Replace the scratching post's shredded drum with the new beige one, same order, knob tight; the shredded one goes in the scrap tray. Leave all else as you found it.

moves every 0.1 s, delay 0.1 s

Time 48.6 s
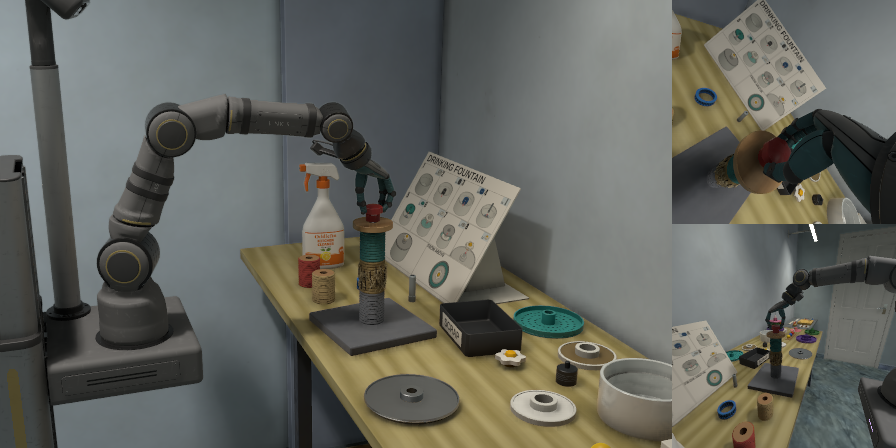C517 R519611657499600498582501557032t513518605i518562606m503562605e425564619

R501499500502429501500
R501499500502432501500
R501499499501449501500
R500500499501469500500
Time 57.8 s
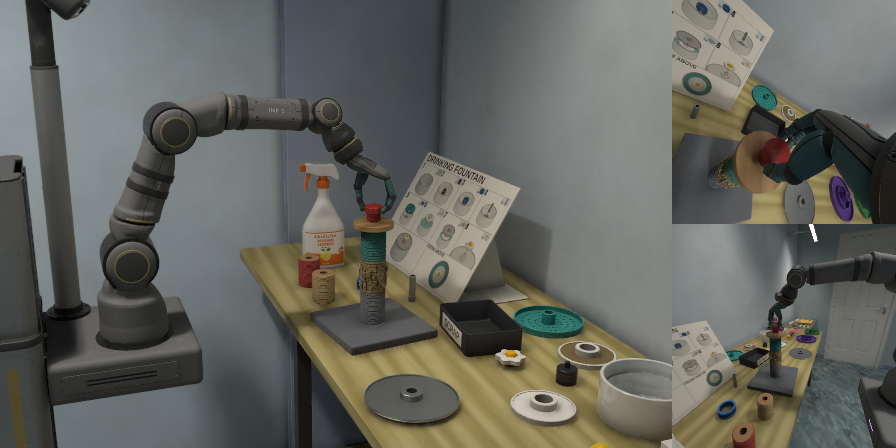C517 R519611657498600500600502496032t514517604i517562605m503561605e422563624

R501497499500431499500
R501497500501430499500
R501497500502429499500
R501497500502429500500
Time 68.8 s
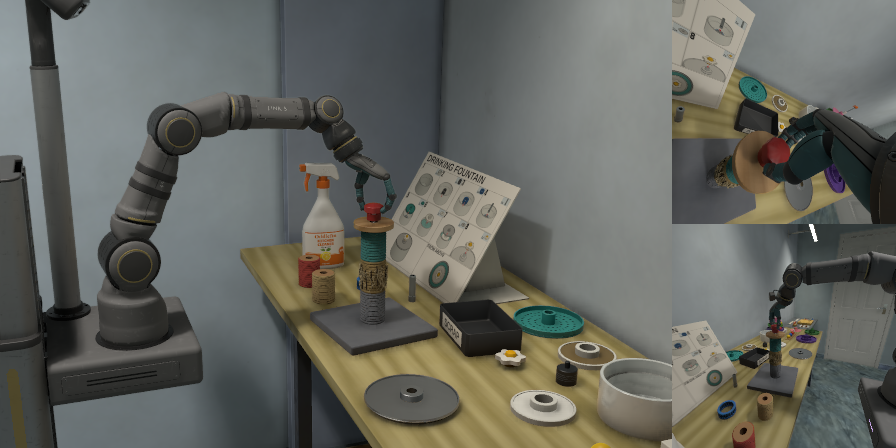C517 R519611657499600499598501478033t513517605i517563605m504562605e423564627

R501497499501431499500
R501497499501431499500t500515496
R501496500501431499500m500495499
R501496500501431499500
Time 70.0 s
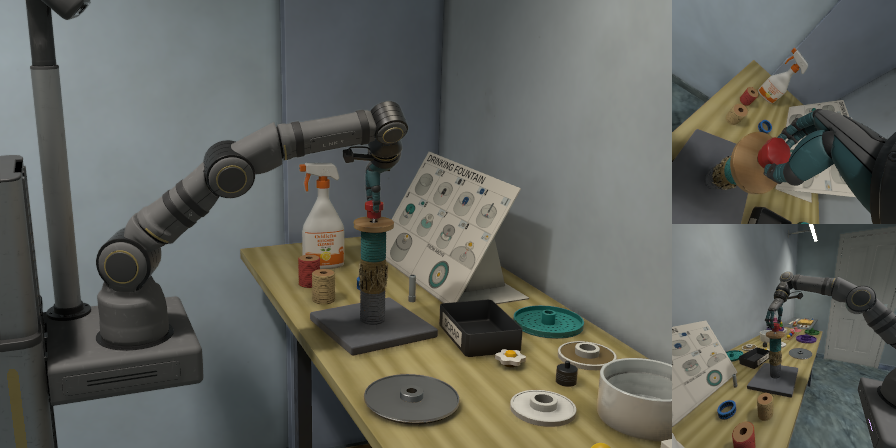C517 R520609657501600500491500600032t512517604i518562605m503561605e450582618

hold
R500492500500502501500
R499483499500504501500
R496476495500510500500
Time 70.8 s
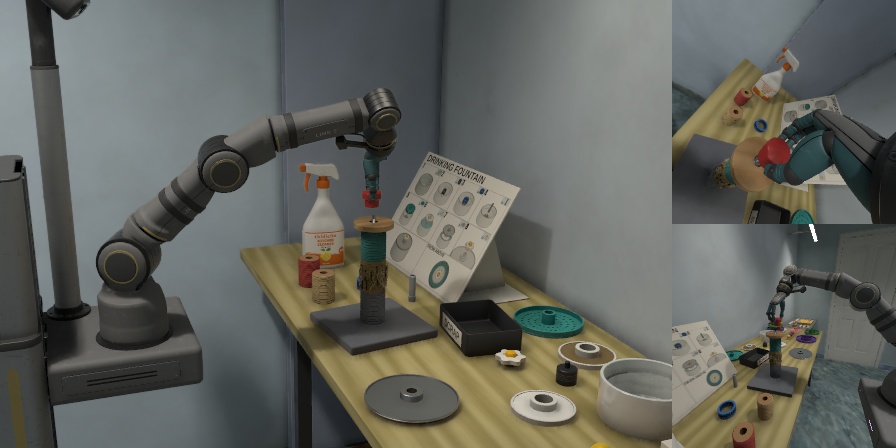C517 R518603656500600500500500600032t512517604i517562605m503561605e446577617

R472516465500527500500
R475524467500527500500
R479529470500527501500
R484534475500527501500
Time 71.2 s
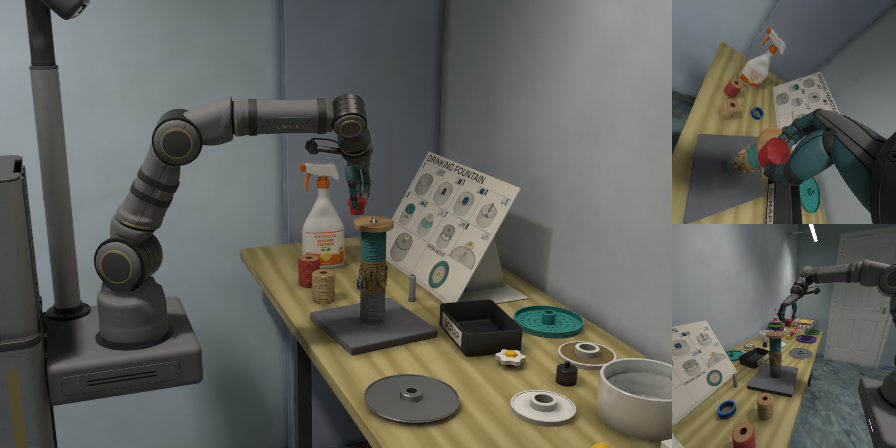C517 R510605645501600500531500595032t512517604i517562605m503561605e427565613

R489538480500527501500
R494543486500526500500
R498547490500526500500t503517496
R502550494500526500500
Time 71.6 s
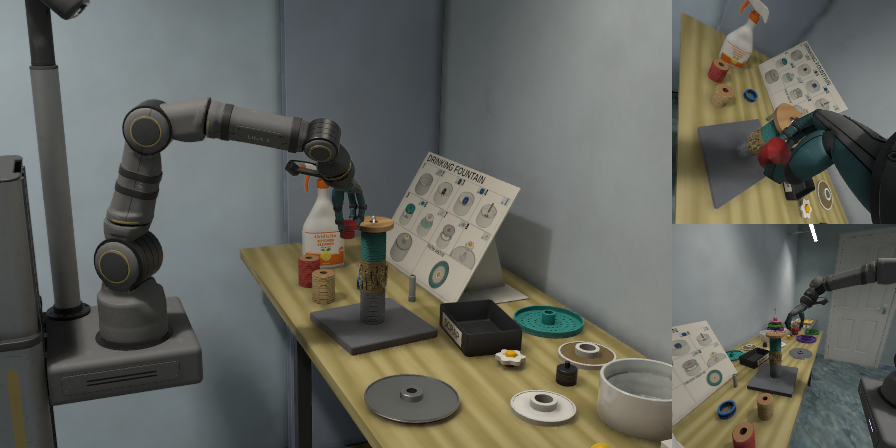C517 R506614639500600500554500584032t512517604i517562605m503561605e415561615

R504552497500527500500
R506554499500527500500
R506555500500527500500
R505555500500526500500
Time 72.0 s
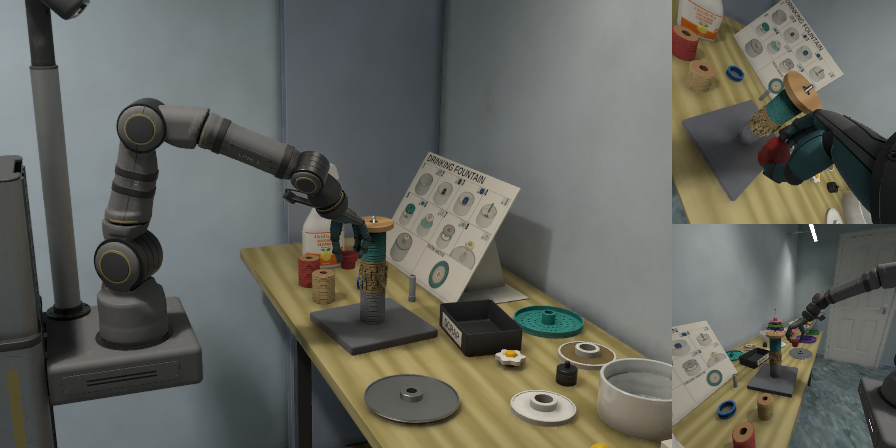C517 R506630637500600500575500566032t513517604i517562605m503561604e413561616

R504556499499526500500
R503556499499526500500
R502555500500526500500
R502550500500521499500
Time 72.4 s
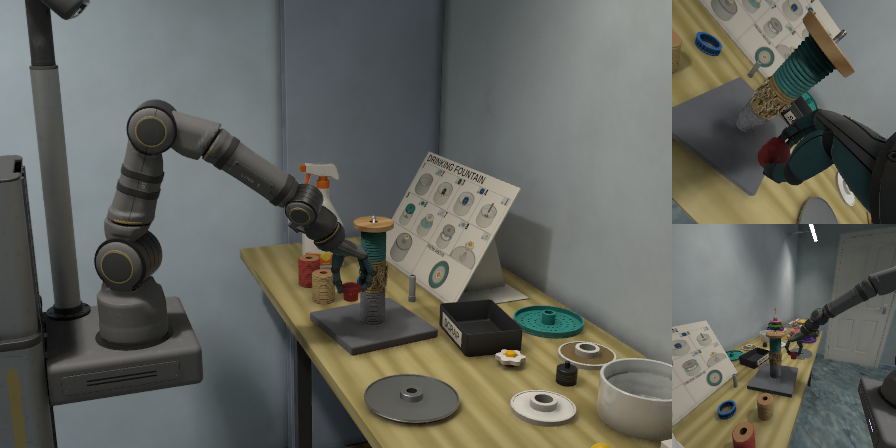C517 R507649636500600500592500539032t513517604i517562605m503561604e418562616

R501544501500516499500
R501534500
R501525500500505500500
R500515499
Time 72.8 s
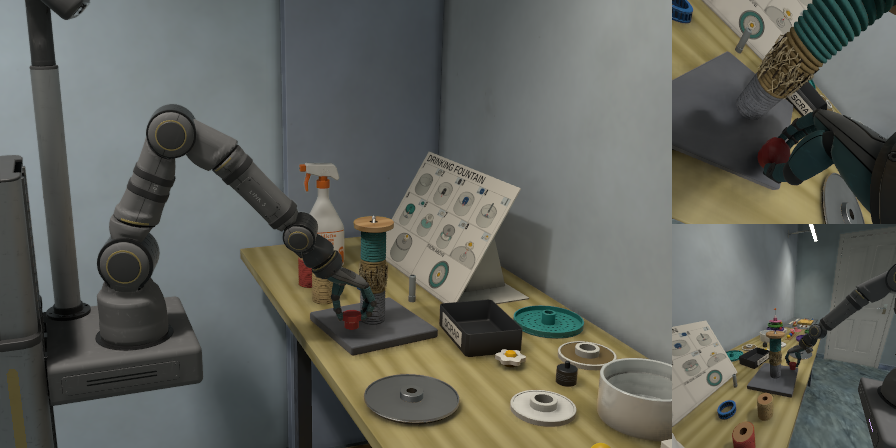C517 R508663637500600500598500521032t513517604i517562605m503561604e425564619

hold
hold
hold
hold
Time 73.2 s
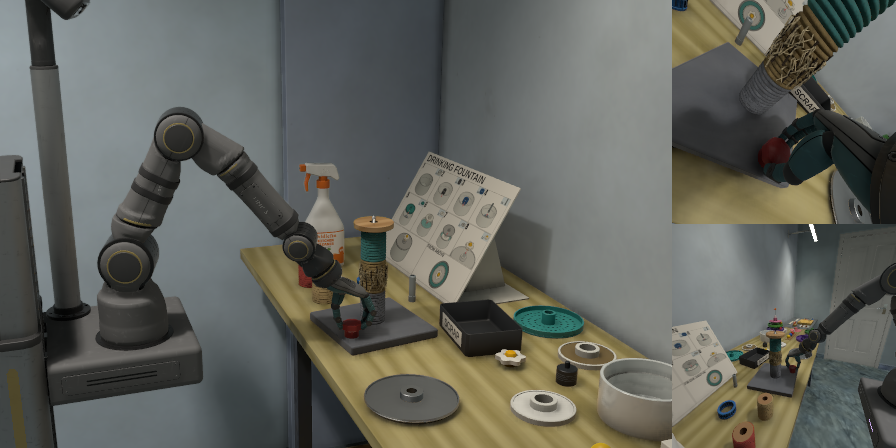C517 R508668637500600500598500518032t513517604i517562605m503561604e428565619

hold
R501500500
hold
R501501501
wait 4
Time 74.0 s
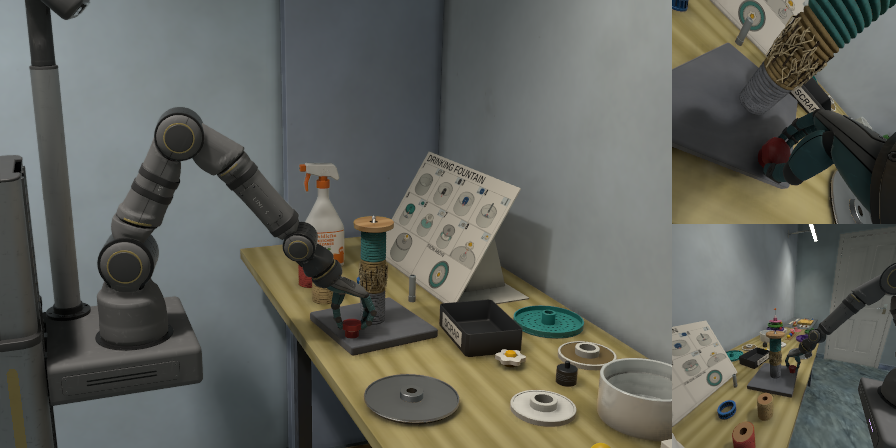C517 R508668637500600500598500518032t513517604i517562605m503561604e428565620

R500500499t500509499i500494499m500498500
R500499499t500499500i500499500m500499500
Ri500501500m500501500
Rt500499500i500502500m500502500
Rt500499500i500502500m500503500
R501498500t500498500i500503500m500503500
R501492500t500492500i500508500m500509500
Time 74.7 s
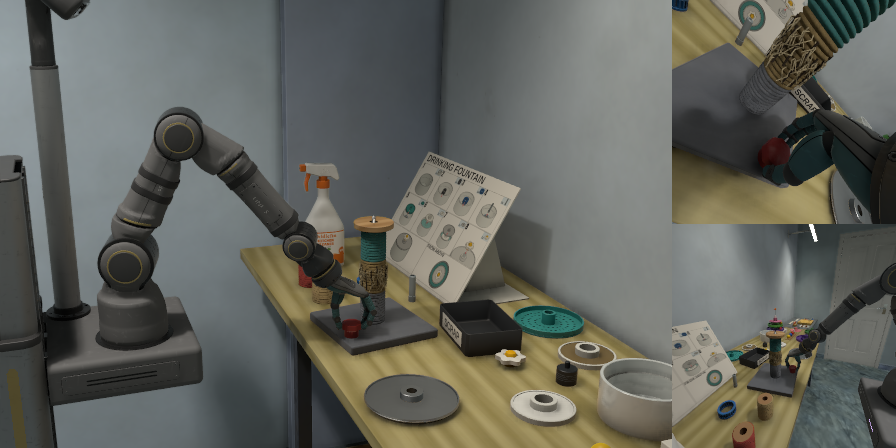C517 R508668637500600500598500518037t513514604i518565605m503564605e428565620

R501482500t500487500i500513500m500514500
R502467500500499500500t500483500i500517500m500517500
R503453500500498500500t500482499i500516499m500518500
R508441499500497500500t500482496i500517496m500518498
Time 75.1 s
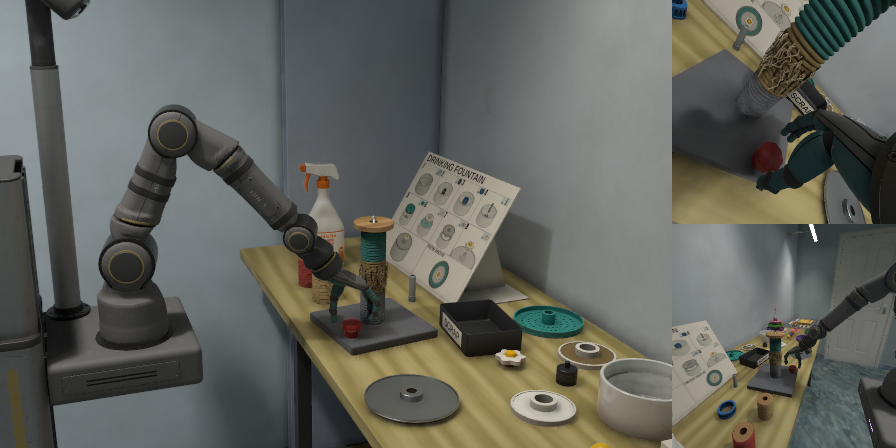C517 R508662637500600500598500519069t513499605i518581606m503580605e425564620

R513435499500496500500t500483493i500517492m500518494
R521433498500496501500t501483490i500517489m501514492
R526434500500496501500t499484489i500516488m501513491
R528436506500495501500t500490492m500511492
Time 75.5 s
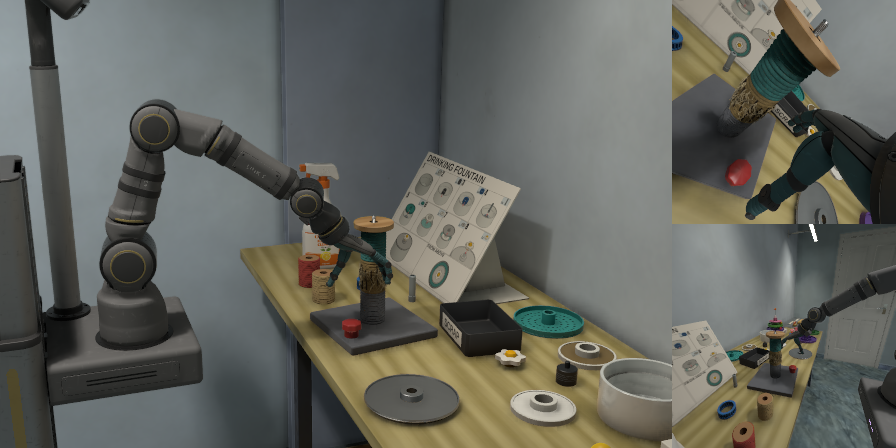C517 R512642637500600500597500523081t513478597i518601597m503600599e417562619

R526438515500495501500t500494495i500505496
R520442528500495501500m500504497
R513446539500495501500
R505454546499495500500
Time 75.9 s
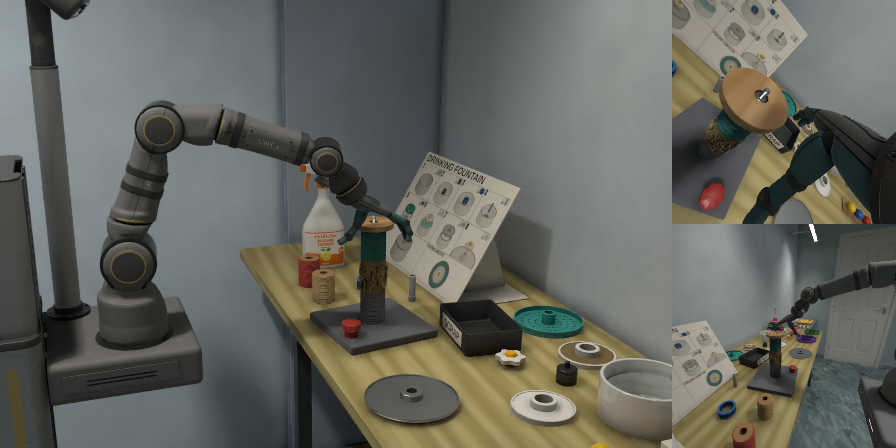C517 R520624641498600500596502528081t513470590i518609591m503610592e419562620

R499462547500496500500
R496472541500497500500
R496480531
R497489519
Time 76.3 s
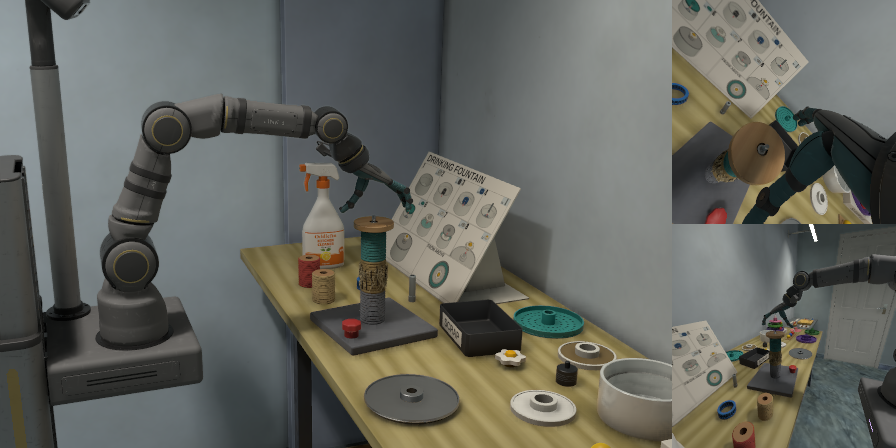C517 R520612655498600499595502532081t513469590i518609591m504610592e421563623

R499494510
hold
hold
hold
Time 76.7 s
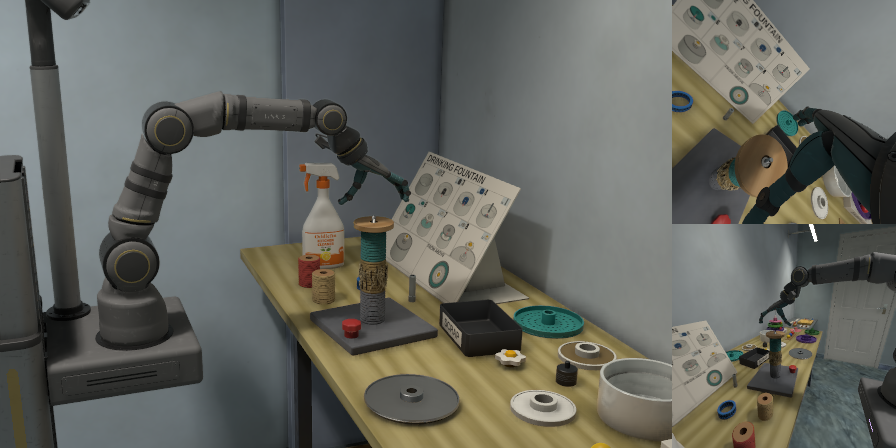C517 R519610659498600499595502532081t513469590i518609591m504610592e421563624

hold
R500506499t500504503i500496504m500494504
R500513499
R500521499t500504503i500495504m500495504
R499525499t500503502i500494504m500495504
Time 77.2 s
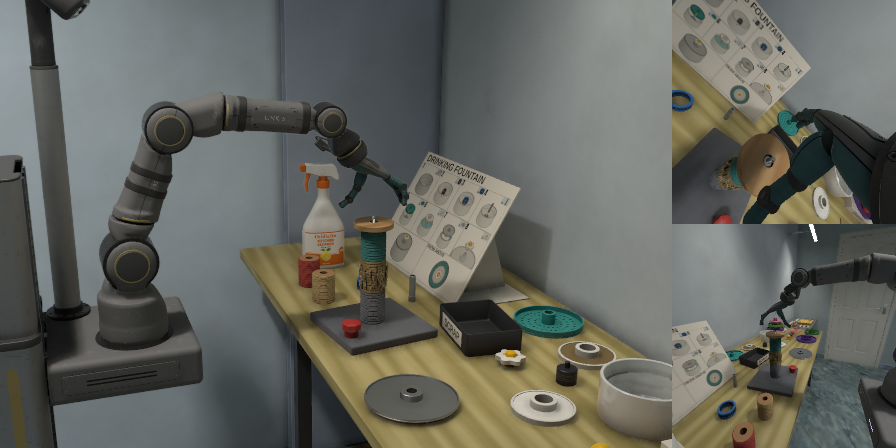C517 R519612659498600499595502532081t513472593i518606594m504605595e421563624

R495522498
R491516497t500502502
R492508497t500503502
Rt500503502
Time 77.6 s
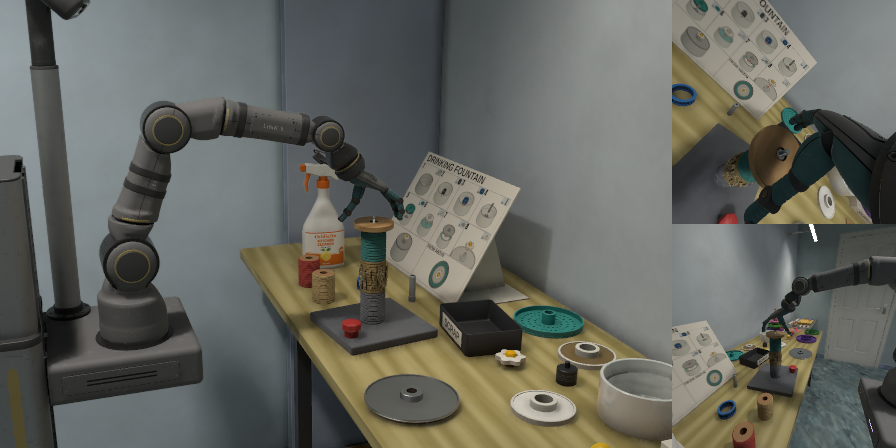C517 R517618658498600499595502532081t513475595i518601597m504601599e421563624

Rt500500499i500498501m500499501
Rt500504502i500495502m500497501
Rt499500500i500499500m500499500
Rt500505503i500498501m500498500
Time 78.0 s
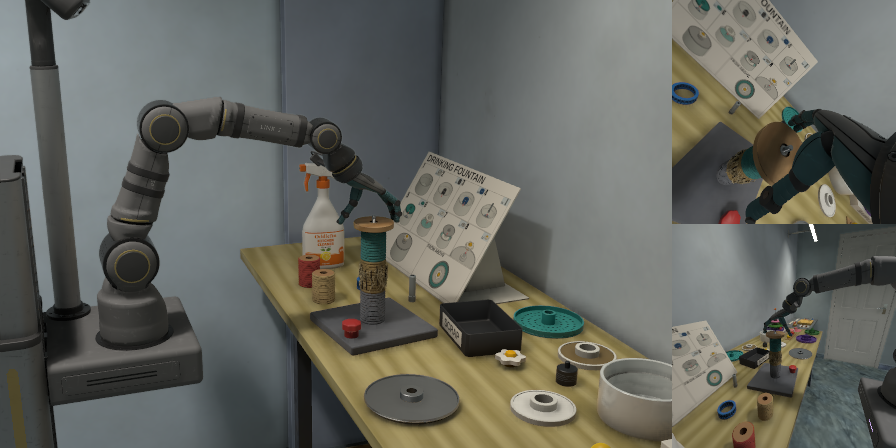C517 R517619658498600499595502532081t513478596i518598598m504600599e419562623

Rt502497499i501497502m500497503
Rt502503503i502499501
Rt503508505i501501500m500497503
Rt502508504i501503499m500495503
Rt495515505m500494503
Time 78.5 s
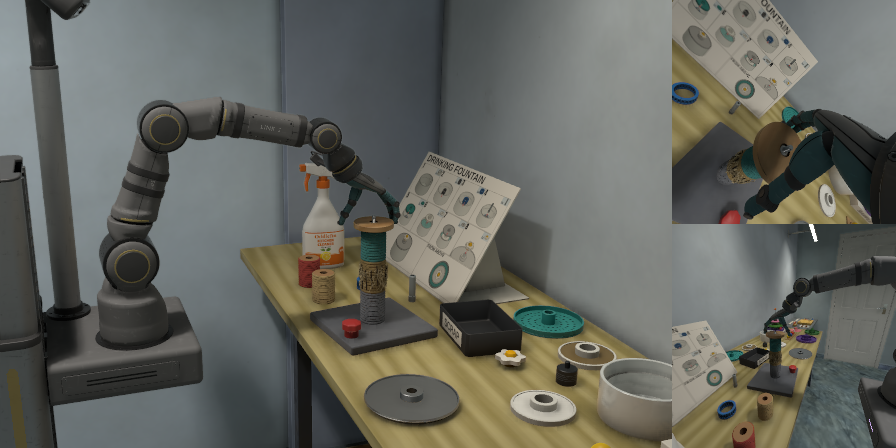C517 R517619658498600499595502532081t515482600i519596600m504596602e419562623

Rt493517504i500502499m500498502
Rt493516504i500502500m500493502
Rt497515503i500502500m500491502
Rt500515502i500502499
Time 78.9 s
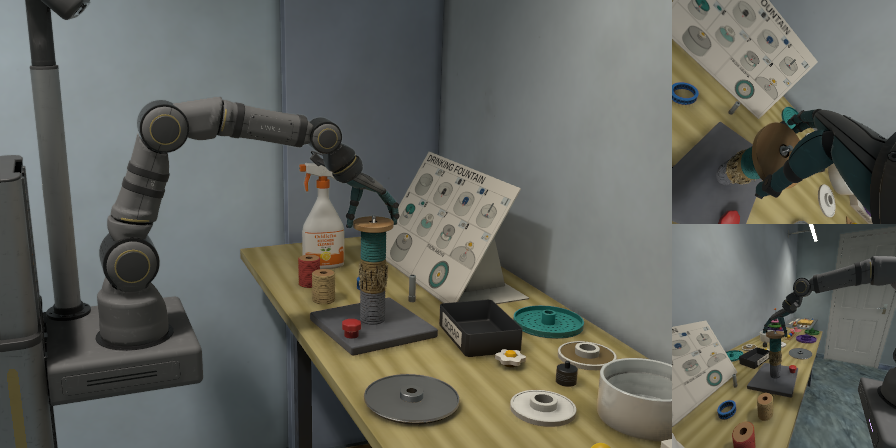C517 R517619658498600499595502532081t509499605i519600598m504594604e419562623

Rt501516501i500505497
Rt500518501
Rt499515501i500503499
Rt497513500m500488502
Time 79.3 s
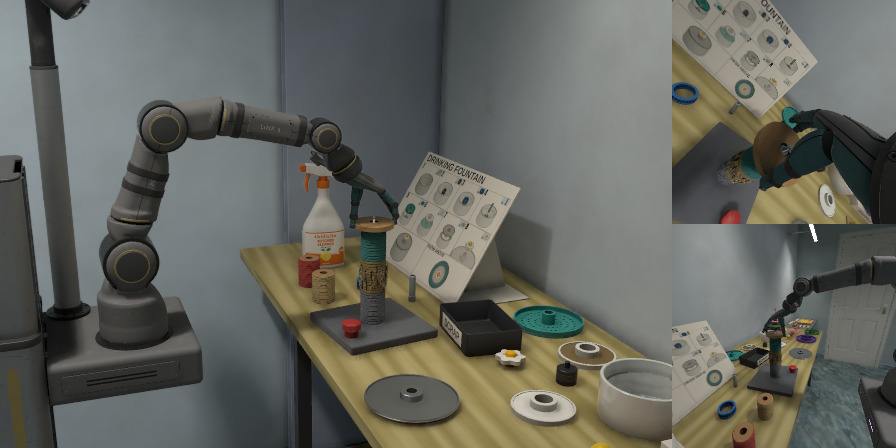C517 R517619658498600499595502532081t509505607i519605596m503595604e419562623

Rt496513500
Ri500501499
hold
R501499499
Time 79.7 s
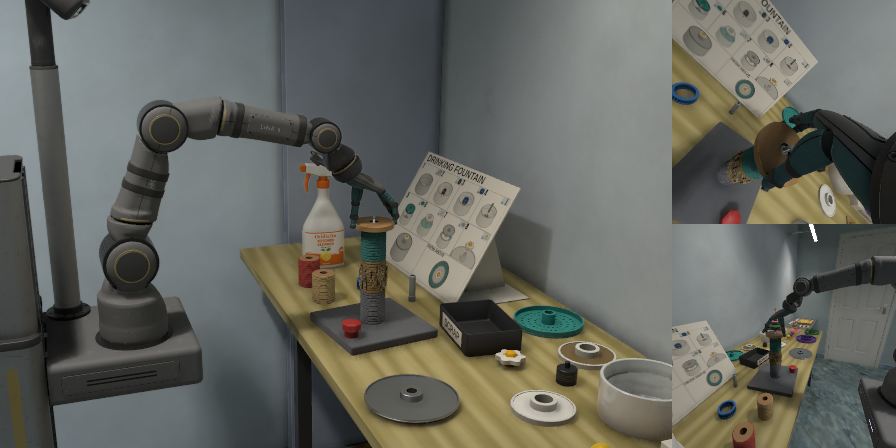C517 R516619658498600499595502532081t506506606i519604597m503596604e419562623

R501491499
R500480500
R495466503500499500500
R488459509500498500500
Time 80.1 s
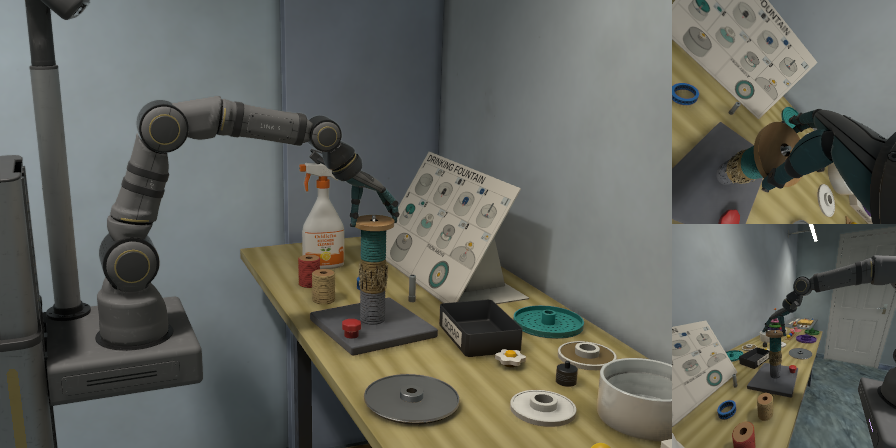C517 R516618658498600499595502532081t506505606i519603597m503595604e419562623

R472470520500497500500
R459489529500496500500
R453517532500495500500
R455538529500495500500
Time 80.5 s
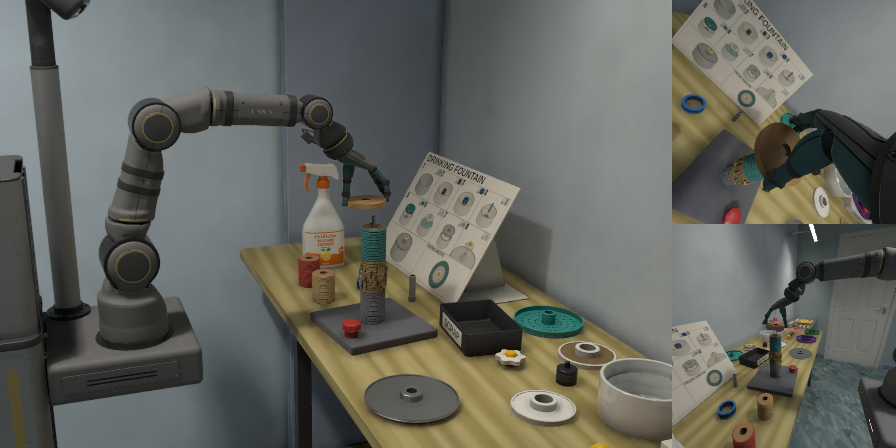C517 R512607661498600499594502534081t505506606i519603597m503596604e414561622

R465555520500495501500
R476565511500495501500
R486571504500495501500
R493574499500496500500
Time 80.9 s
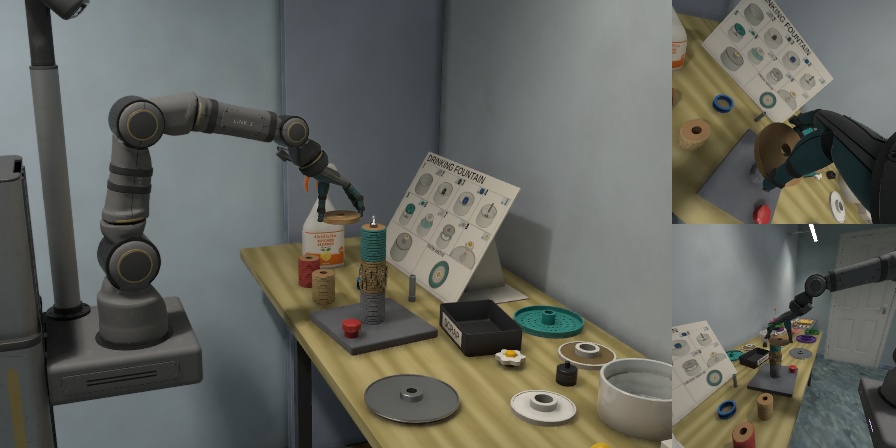C517 R498621670498600499592502539081t505506606i519603597m503596604e408560620

R497575497500496500500
R499575496500496500500
R500575496500496500500
R500573497500497500500
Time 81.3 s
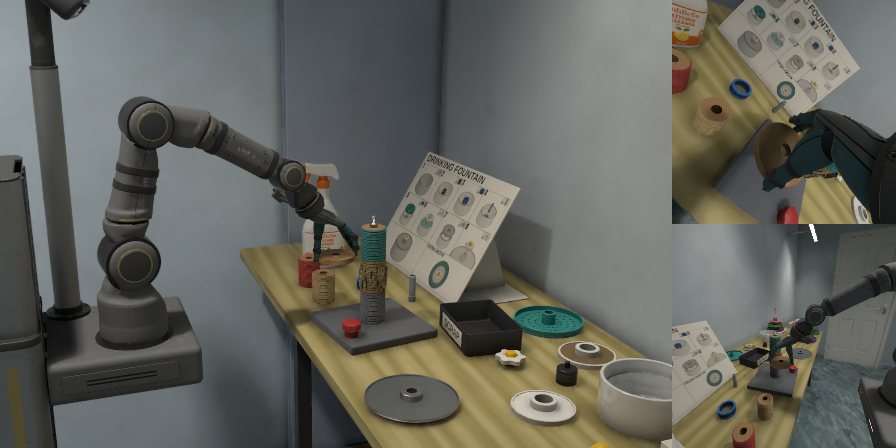C517 R496644670498600499590502544081t505506606i519603597m503596604e413561623

R500565498500497500500
R500554498
R500539499
R500527499
